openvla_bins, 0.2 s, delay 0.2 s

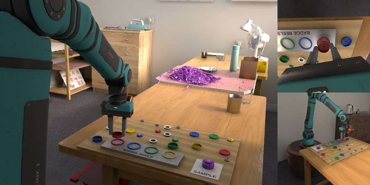R -81 151 1038, -3 96 28, -97 -9 21, 39. Camera 508, 3 -96 -29

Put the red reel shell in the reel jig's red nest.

128 135 130 128 128 128 77
